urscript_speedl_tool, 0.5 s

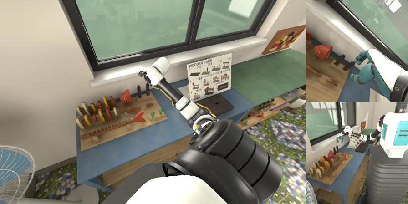R -27 510 615, -6 99 11, -43 -12 90, 41, tips 15 18 125, 24 74 126, 6 75 125, -10 40 66, -21 39 60. Base. Head -43 49. Camera 740, 0 76 65, 100 0 0

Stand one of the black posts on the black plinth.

speedl(in_tool([0.003, 0.073, 0.051, -0.13, -0.01, 0.04]), a=5)
rq_move(153)
set_thumb([0.000, 0.000, 0.000])
set_index([0.000, -0.002, 0.000])
set_middle([0.000, 0.000, 0.000])
set_ring([0.000, 0.000, 0.000])
set_little([0.000, 0.000, 0.000])
set_base([0.000, 0.000, 0.000])
set_head([0.00, 0.00])
